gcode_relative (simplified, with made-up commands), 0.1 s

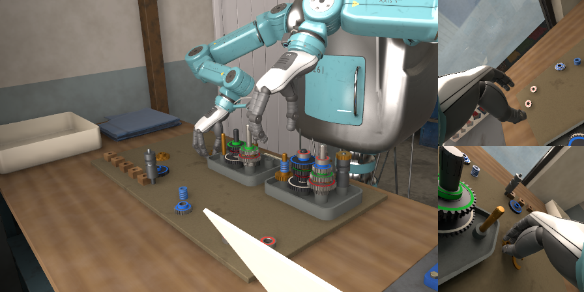R 445 -191 829, 0 0 -100, 94 -34 0, 7, tips 14 35 125, 24 56 126, 6 57 125. L 568 191 1013, 0 0 -100, -100 1 0, 63, tips 15 -8 124, 24 -85 125, 7 -85 125. Base. Camera 1048 652 1227, -57 -75 -34, -78 62 -6

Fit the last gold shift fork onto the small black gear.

T1 G91 G1 X0.0 Y1.0 Z8.9 A0.0 B0.0 C0.5 S0.0
T1 M100 (middle) 0.3 -1.0 -0.2
T2 G91 G1 X0.0 Y0.0 Z0.0 A0.0 B0.0 C0.0 S63.3
